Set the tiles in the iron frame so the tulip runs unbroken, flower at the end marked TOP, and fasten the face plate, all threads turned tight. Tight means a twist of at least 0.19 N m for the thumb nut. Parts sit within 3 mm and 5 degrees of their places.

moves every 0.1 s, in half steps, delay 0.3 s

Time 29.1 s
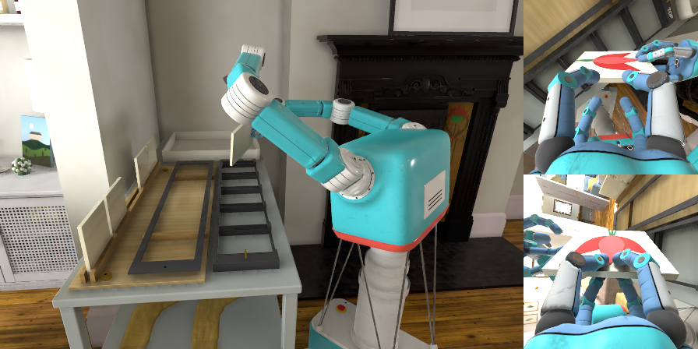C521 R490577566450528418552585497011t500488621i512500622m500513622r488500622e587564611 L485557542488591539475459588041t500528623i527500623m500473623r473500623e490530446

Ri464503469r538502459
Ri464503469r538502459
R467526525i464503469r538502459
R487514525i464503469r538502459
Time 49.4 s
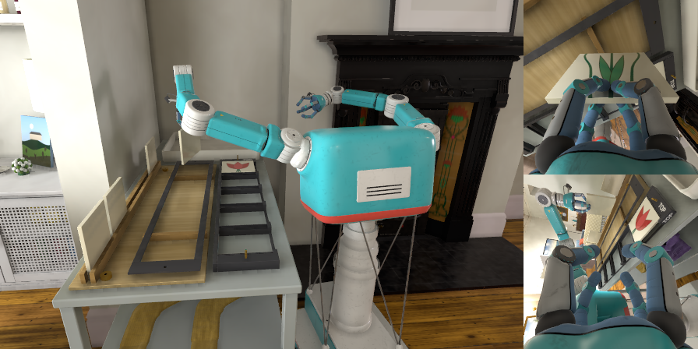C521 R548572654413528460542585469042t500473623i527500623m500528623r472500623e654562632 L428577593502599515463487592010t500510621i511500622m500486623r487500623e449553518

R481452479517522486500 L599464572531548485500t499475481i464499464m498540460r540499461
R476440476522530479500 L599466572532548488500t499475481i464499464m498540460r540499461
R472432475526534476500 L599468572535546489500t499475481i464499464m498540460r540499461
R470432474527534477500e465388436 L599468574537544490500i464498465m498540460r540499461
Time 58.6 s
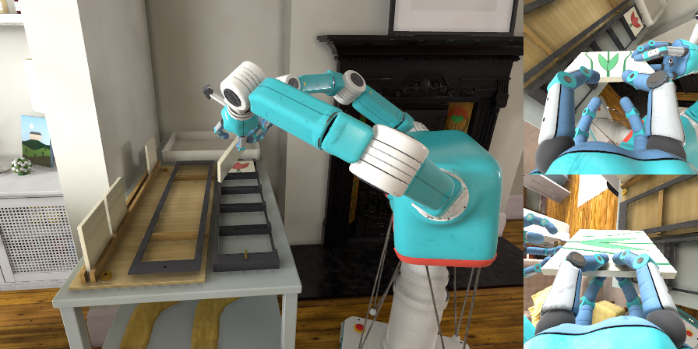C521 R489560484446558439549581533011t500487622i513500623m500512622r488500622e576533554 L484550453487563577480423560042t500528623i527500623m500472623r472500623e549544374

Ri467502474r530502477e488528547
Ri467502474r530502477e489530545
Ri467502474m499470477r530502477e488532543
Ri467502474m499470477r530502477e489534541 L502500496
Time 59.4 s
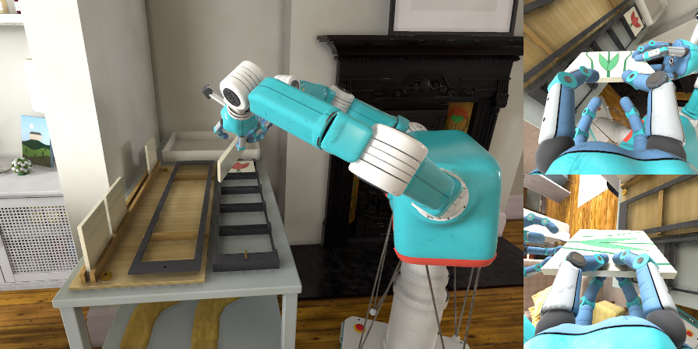C521 R489560485445558440549581533011t500487622i512500623m500512622r488500622e569546559 L484551453487563576480423561042t500528624i528500623m500472623r472500624e549543374

R511596540544508515500t500522484i464503469m499468473r533503473 L529548465466458478500
R510604546548508515500t500521486i466503472m499469476r531503476 L529560469462450477500
R509602543549508513500t500522484i464503469m499468473r533503473 L531566470461446479500
R508596541546508509500t500520487i467503474m499470477r530503477 L530566472461442485500
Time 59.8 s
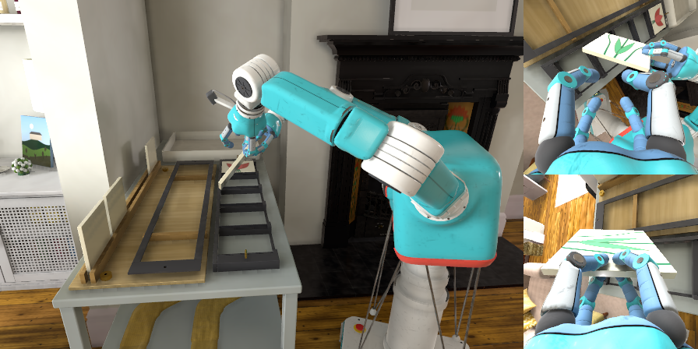C521 R490574491438565456545575549011t500487622i512500623m500512622r488500622e570547564 L488554445482577561460437567042t500528624i528500623m500472623r472500624e553542371

R510580533539506506500i467503473r530503477 L530566472463442490500e502472520
R507558523531504505500i467503473r530503477 L530566472464440493500e497470527
R503530512518504504500i467503473m499470476r530503477 L530564472465442496500e490470533
R500510504i467503473m499470476r530503477 L527562473467444501500e486470537
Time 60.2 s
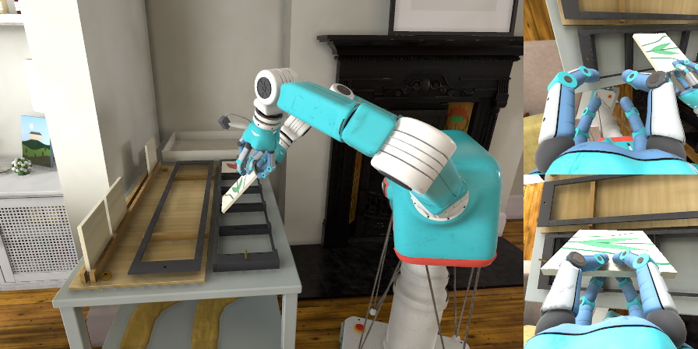C521 R492597502431571484543557570011t500487622i512500623m500512622r488500622e570546564 L495569438475593527427463557042t500528624i528500623m500472623r472500624e556540369

Ri467503473m499470476r530503477 L523552477472454503500
Ri467503473m499470476r530503477 L518538484481466505500
Ri467503473m499470476r530504477 L511524490488478501500
R500498496i467503473m499470476r530504477 L505510493
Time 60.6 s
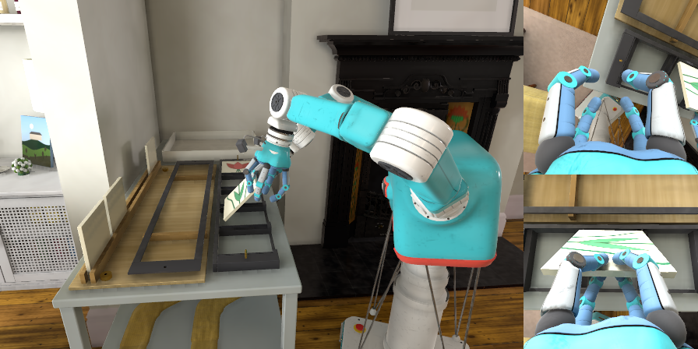C521 R493603505430571493543550575011t500487622i512500623m500512622r488500622e570546562 L501582432472596491408476529042t500528624i528500623m500472623r472500624e556537372

Ri467503473m499470476r530504477
Ri467503473m499470476r530504477
Ri467503473m499470476r530504477
Ri467504473m499470476r530504477
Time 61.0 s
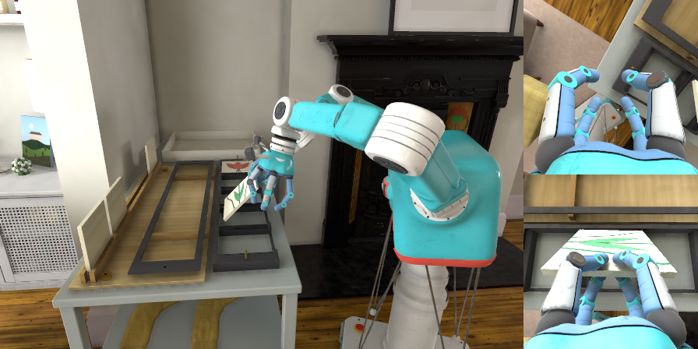C521 R493603505430571493543550575011t500487622i512500623m500512622r488500622e570546562 L502586430473594481405476519042t500528624i528500623m500472623r472500624e555535375

Ri467504473m499470476r530504477 L501504498
Ri467504473m499470476r530504477 L499506497
Ri467504473m499470476r530504477
Ri467504473m499470476r530504477 L500502496
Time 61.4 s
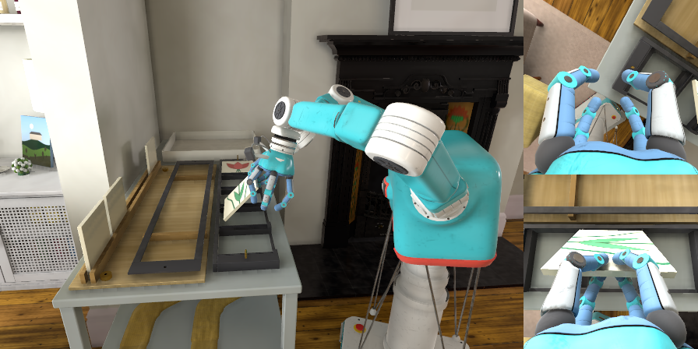C521 R493603505430571493543550575011t500487622i512500623m500512622r488500622e570546562 L502586430473594481405476519042t500528624i528500623m500472623r472500624e555535375

Ri467504473m499470476r530504477
Ri467504473m499470476r530504477
R499498497i467504473m499470476r530504477
R493504501500498504500i467504473m499470476r530504477
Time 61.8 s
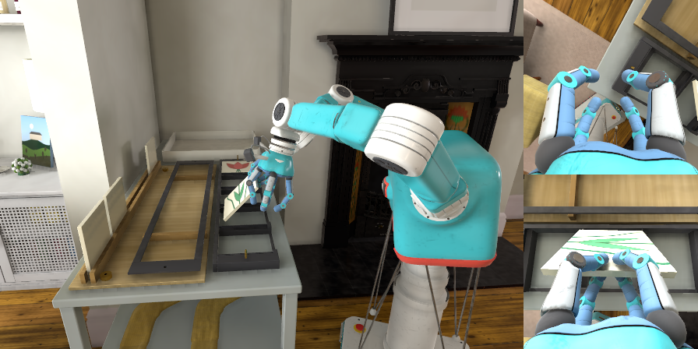C521 R493603505430571493543550575011t500487622i512500623m500512622r488500622e570546562 L502586430473594481405476519042t500528624i528500623m500472623r472500624e555536375

R487510505501496507500i467504473m499469476r530504477
R487514505i467504472m499469475r530504477
R491514500i467504472m499469475r530504477
R495514496t500519487i467504472m499469475r530504477 L502502496
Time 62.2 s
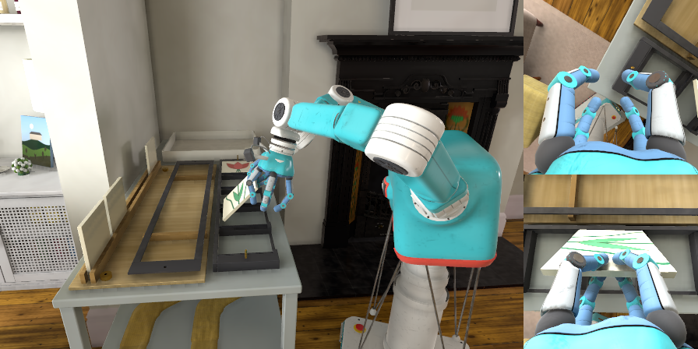C521 R492604506429570493542550576011t500487622i512500623m500512622r488500622e569547562 L502586430473594481405476519042t500528624i528500623m500472623r472500624e555536375

R495514496t500516490i472502479m499474481r525502483
R496510498t500506497i488502494m500489494r510502495
R499508497t500499500i501500500m500501500r499500500
R501506498t500498500i502500500m500502500r498500500
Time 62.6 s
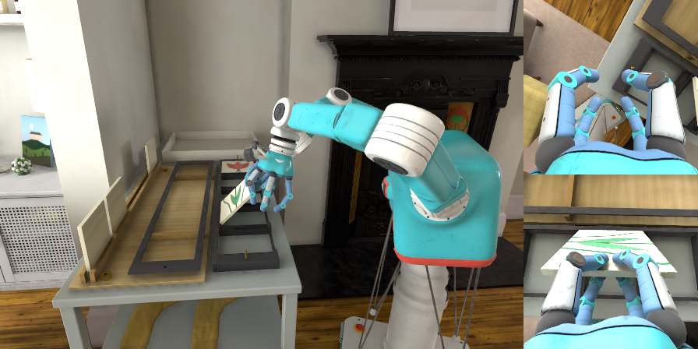C521 R490607506429570492541550576011t500487622i512500623m500512622r488500622e568549562 L502586430473594481405476519042t500528624i528500623m500472623r472500624e555536375

R503510497t500497500i503500500m500503500r497500500
R507514499500502500500t500497500i503500500m500504500r497500500
R513518499501504498500t500488500i513500500m500513500r487500500
R518526499501504498500t500483500i518500499m500522499r478500499e506494522
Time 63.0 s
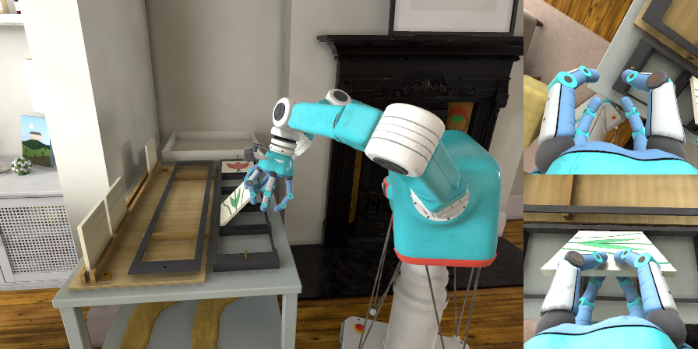C521 R490609506428569492540551576016t500485622i515500623m500514623r486500623e568550562 L502586430473594481405476519042t500528624i528500623m500472623r472500624e555536375

R518536499i515500500m500522499r477500499
R514544497t500493500m500517498r482500498
R513552499m500511498r489500498
R507550499m500505499r495500499
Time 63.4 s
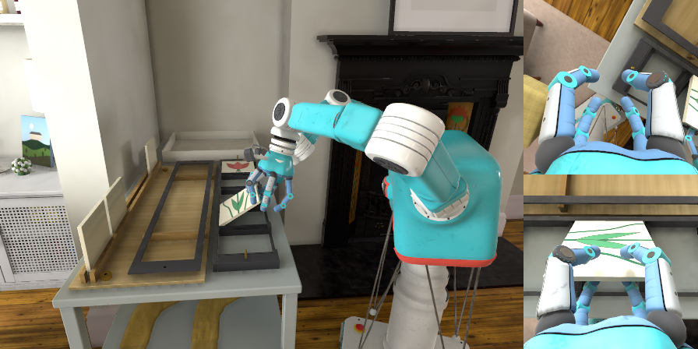C521 R493614507429570494543550575046t500471623i528500623m500530623r470500623e568551563 L502586430473594481405476519042t500528624i528500623m500472623r472500624e555536375

R503548497m500501500r499500500
R499538497m500498501r502500501
R496526498m500495502r504500502
R495518498m500494502r506500502
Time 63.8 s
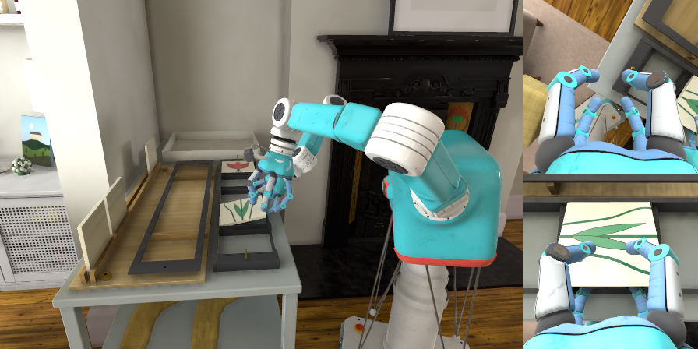C521 R495624507429570494542550575063t500467623i533500623m500543621r457500621e566556563 L502587430473594481405476519042t500528624i528500623m500472623r472500624e555535375

R493516497m500492501r508500501
R495514498m500491500r509500500
R498510499m500491500r509500500
R505504498m500492500r508500500e505492519
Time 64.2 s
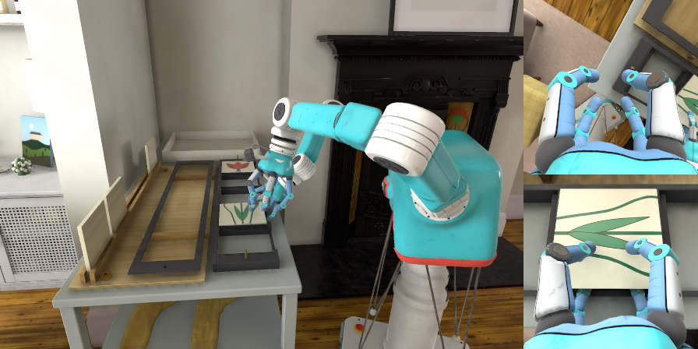C521 R495630507429570494543550575061t500467623i533500623m500541623r459500623e565560563 L502586430473594481405476519042t500528624i528500623m500472623r472500624e555535375

R513498499
R522492499r504500499
R526488500
R529482499
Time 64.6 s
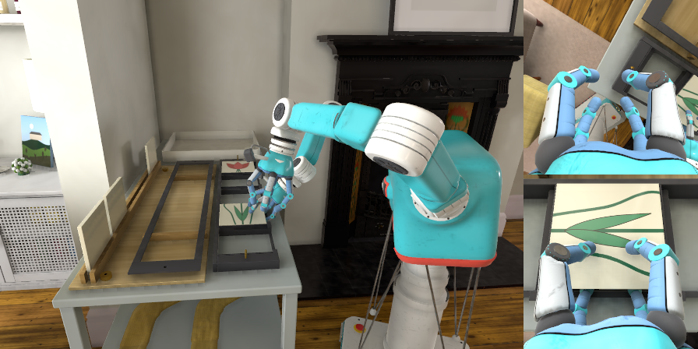C521 R496632507429570494543550575053t500467623i533500623m500533623r467500623e564561562 L502587430473594481405476519042t500528624i528500623m500472623r472500624e555535375

R529476499t500502501i496500500m500497500r502500500
R522462499501500494500t500504501i495500500m500499500r501500500
R513450499502500486500t500504500i495500500r499500500
R502434496504500482500t500503499i495500499m500494499r505500499
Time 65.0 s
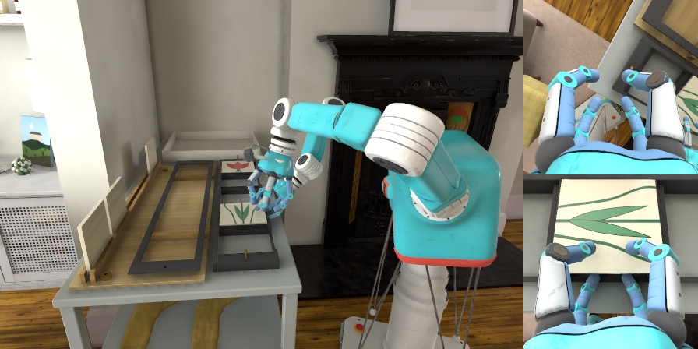C521 R501629507428570494542550575051t500467623i533500623m500531624r469500623e566558565 L502587430473594481405476519042t500528624i528500623m500472623r472500624e555536375

R491424496503500479500t500510496i486500495m500483494r516500495e525448513
R483422495503500479500t500502500i497500499m500497499r502500500e520460509
R477430492502500481500t500499501i503500501m500504501
R481450494503500484500
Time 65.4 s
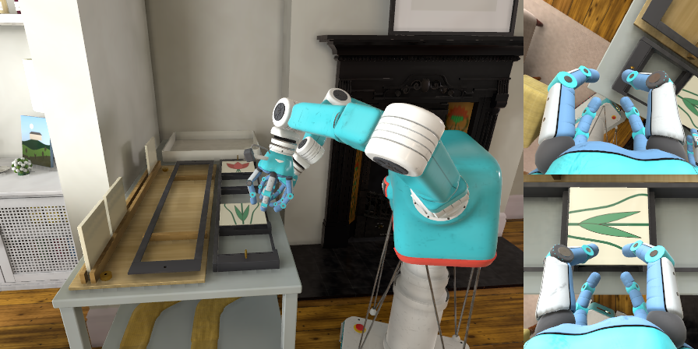C521 R504616508436577495547545576042t500472623i527500623m500527623r472500622e569550566 L502587430473594481405476519042t500528624i528500623m500472623r472500624e555536375

R486468496502500490500r497500501
R491484496500500496500
hold
hold
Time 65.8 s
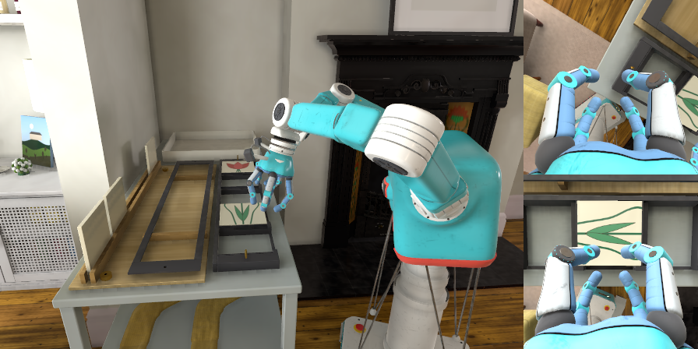C521 R500603507447585496553537576040t500473623i526500623m500527623r473500623e570545562 L502587430473594481405476519042t500528624i528500623m500472623r472500624e555536375

hold
hold
hold
B501500497
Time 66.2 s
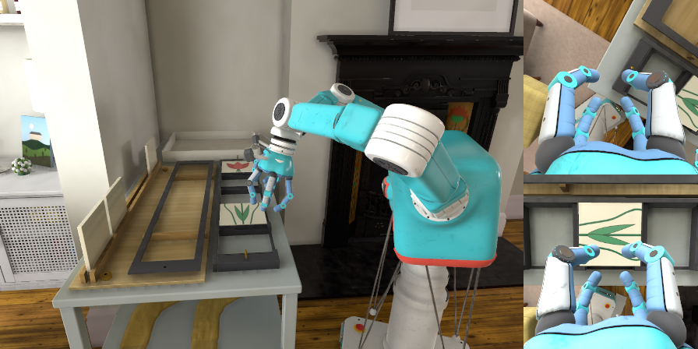C521 R499602507448585495553537576041t500473623i527500623m500528623r473500623e570545562 L502586430473594481405476519042t500528624i528500623m500472623r472500624e555536375

B505500488
B510500474
R498502499 L498502499 B515499459
R497502501 L497502501 B520497448
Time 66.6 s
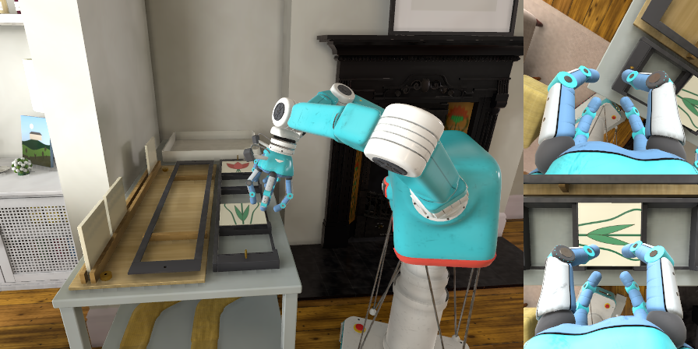C521 R499602508448585496554537576041t500473623i527500623m500528623r473500623e570545562 L502586430473594481405476520042t500528624i528500623m500472623r472500624e554536375

L497504503 B525496439
R497502501 B527494436
B529492440
B530489448
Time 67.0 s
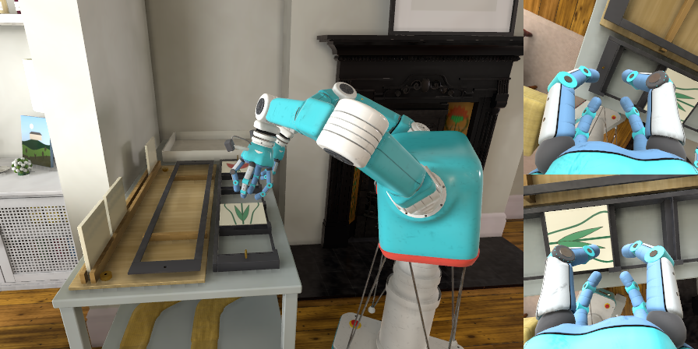C521 R497602528448585503564537568041t500473623i527500623m500528623r473500623e573545570 L488586451470594485409476533042t500528624i528500623m500472623r472500624e536536386

R497502497501500498500 B529487454
B526484459
B523482468
B519480478
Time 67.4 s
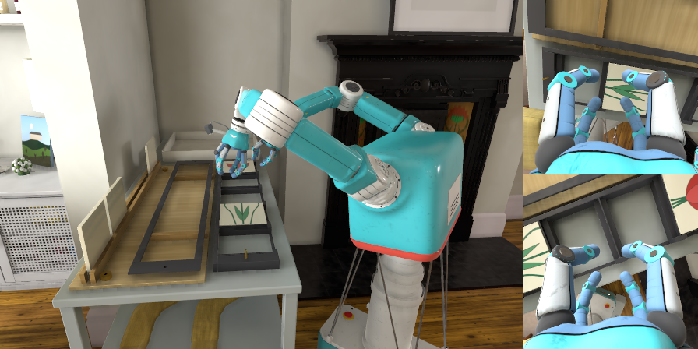C521 R499602563450585515578537551041t500473623i527500623m500528623r473500623e583545586 L472587491468594492419476553042t500528624i528500623m500472623r472500624e503536416

L498502495 B515479490
B510478500
R530474481 L536476477
hold
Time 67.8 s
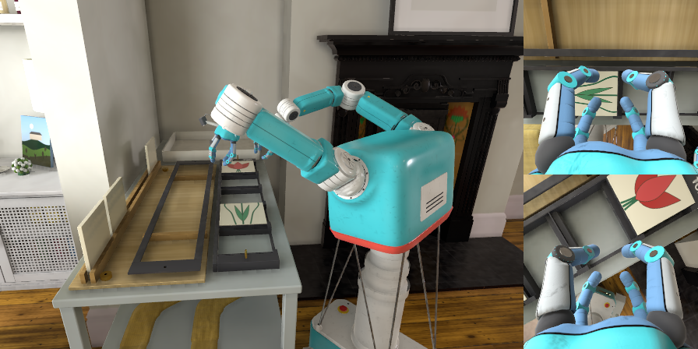C521 R499604586454586522585535539042t500473623i527500623m500528623r473500623e591545595 L463589518468595496427478565042t500528624i528500623m500472623r472500624e484535441

hold
hold
hold
hold
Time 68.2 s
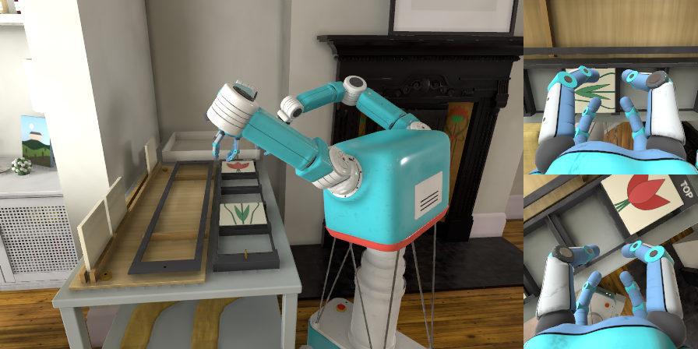C521 R504599586452584523584538539042t500473623i527500623m500528623r473500623e594541598 L468584517465594498428475565042t500528624i528500623m500472623r472500624e483535441

hold
hold
R506500496
hold
